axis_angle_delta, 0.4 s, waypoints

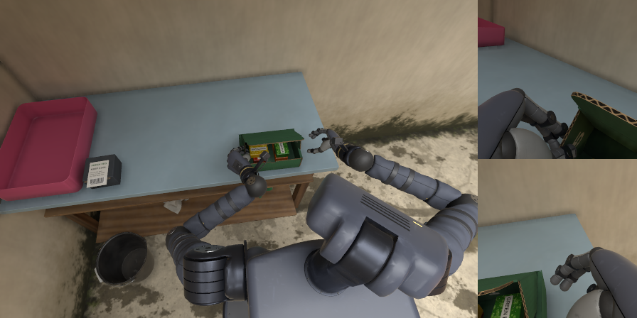R 550 -142 143, 29 63 -72, 94 -33 9, 52, tips 15 13 125, 23 80 126, 7 81 125, -10 41 66, -21 39 59. L 549 126 110, 74 -27 -62, -47 -87 -18, 0, tips 23 -38 124, 27 -55 127, 8 -48 123, -10 -43 55, -22 -42 51. Base. Camera -15 152 972, 52 -1 -85, -5 -100 -2

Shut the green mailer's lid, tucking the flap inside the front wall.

right position: 0.1 0.7 6.9; rotation: -0.71 0.11 0.70 17.8; thumb: 0.1 0.0 0.0; ring: 0.0 0.0 0.0; little: 0.0 0.0 0.0
left position: 0.1 -0.2 -0.5; rotation: 0.06 0.73 -0.68 1.5; thumb: -0.3 -2.9 -1.3; index: -0.8 2.0 -0.8; middle: -0.2 0.8 -0.4; ring: 0.0 0.1 0.0; little: 0.1 0.1 0.0
